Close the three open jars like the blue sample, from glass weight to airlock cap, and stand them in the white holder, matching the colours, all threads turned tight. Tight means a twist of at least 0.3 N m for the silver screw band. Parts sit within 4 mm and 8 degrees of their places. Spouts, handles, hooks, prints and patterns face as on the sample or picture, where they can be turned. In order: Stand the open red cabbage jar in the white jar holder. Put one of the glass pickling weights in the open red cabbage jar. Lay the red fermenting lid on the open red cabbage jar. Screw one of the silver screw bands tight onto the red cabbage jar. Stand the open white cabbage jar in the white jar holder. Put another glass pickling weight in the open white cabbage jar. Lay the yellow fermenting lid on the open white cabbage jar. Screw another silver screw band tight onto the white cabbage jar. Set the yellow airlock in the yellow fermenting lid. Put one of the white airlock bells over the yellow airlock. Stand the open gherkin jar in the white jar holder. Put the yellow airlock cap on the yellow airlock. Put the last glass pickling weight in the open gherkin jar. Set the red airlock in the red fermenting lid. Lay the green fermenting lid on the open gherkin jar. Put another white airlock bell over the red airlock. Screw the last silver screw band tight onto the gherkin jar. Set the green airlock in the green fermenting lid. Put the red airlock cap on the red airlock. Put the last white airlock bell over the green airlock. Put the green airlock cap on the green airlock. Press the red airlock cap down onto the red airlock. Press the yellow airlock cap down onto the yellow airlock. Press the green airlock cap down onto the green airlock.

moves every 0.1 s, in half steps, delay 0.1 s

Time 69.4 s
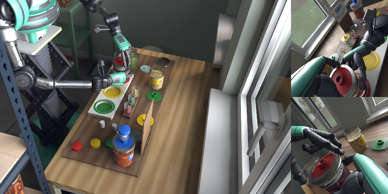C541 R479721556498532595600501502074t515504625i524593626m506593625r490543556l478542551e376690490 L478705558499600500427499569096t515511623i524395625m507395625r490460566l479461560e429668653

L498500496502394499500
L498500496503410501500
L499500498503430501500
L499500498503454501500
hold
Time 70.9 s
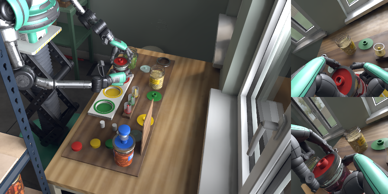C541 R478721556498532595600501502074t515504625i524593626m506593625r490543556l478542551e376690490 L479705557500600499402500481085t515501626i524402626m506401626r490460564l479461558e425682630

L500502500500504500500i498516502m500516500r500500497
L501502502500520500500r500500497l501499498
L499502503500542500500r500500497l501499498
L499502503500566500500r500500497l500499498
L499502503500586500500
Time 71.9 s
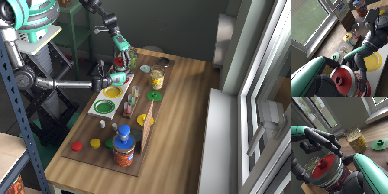C541 R478721556498532595600501502074t515504625i524593626m506593625r490543556l478542551e376690490 L478705557500600501431500572083t516500626i524403627m506402626r490459557l479459552e429667653

L502502506499614503500
L504502505499614503500
L503502503500612500500t499471500r500498499l500500499
L503502501500606500500
L503502501500596500500
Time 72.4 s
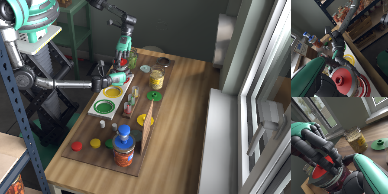C541 R478721556498532595600501502074t515504625i524593626m506593625r490543556l478542551e376690490 L479706558500600500531500595083t516500626i524403627m506402626r490457556l478458551e439660649

L503502501500580500500
L503502501500566500500t496471500
L501502502503550501500t493471499
L501502502503536501500t491471499
L500500500502522499500
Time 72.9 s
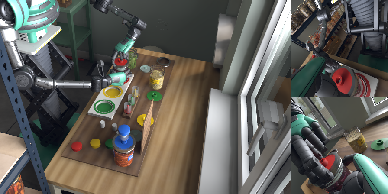C541 R479721556499532595600501501074t515504625i523593626m506593625r490543556l478542551e376690490 L479706559500600500578500563083t521500626i522403626m504403626r490457555l478458551e448659635

Rt499533496m501482498 Lt487472499i501516502m503515499
R499498498500496500500
L500500500500504500500t485472499m504515499
Rt498525498i499489500m500487499 Lt492479501i501511502m502511500
Rt499508500i500496500m500495500 Lt496493501i500504501m501504500
R499496498t500499500i500501500m500501500 Lt501500500i500499500m500499500
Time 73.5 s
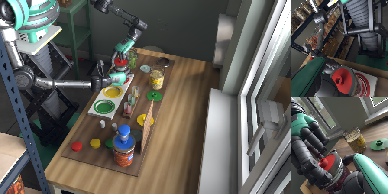C541 R479721556500532595600500500074t516504625i523593626m506593625r490543556l478542551e375690491 L479706559500600500580500560082t521500626i522403627m504403626r490457555l478458551e449658634

Rt500499500i500501501 Lt500501500i500499500m500499500
Rt500498500i500502501m500501500 Lt499502500i500499500m500498500
Rt500498500m500502500 Lt499502500i500499500m500498500
Rt500493500i500505499m500507500r500499501l500499501 L500500500500500500500t499503499i500498499m500496500
R499498494t500491499i500507498m500508500r500500503l500500503 L500500500500492500500m500497500
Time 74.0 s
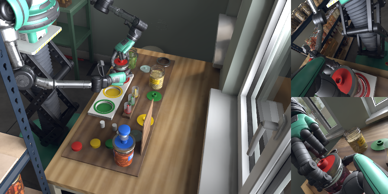C541 R479721556498532595600501502079t515501625i523596627m506595625r490543556l478542551e376690490 L479706559500600500581500558088t522503626i522399626m504400626r490457555l478458551e449658633

R499496483i500507498m500505500r500499504l501498505 L500500500500482500500t500501500
R500490465r500497504l500499503 L500500500500474500500
R500484450i501500500r500498505l501498504 L500500500500470500500i499497499
R501480441r500500504l501499504 L500500500500470500500
R501482441r500500504l501499503 L500500500500476500500
